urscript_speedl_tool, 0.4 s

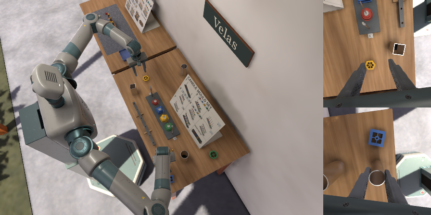R -61 1407 303, 0 100 0, -98 0 -19, 37. L -228 1276 928, 1 100 0, -90 0 -44, 60. Base. Camera 2335, -5 89 45, 100 6 0

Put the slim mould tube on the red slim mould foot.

speedl(in_tool([-0.001, 0.000, 0.000, 0.00, 0.00, 0.00]), a=5) # right
rq_move(202) # right
speedl(in_tool([-0.130, 0.006, -0.011, 0.00, 0.00, 0.00]), a=5) # left
rq_move(136) # left
set_base([0.000, 0.000, 0.000])
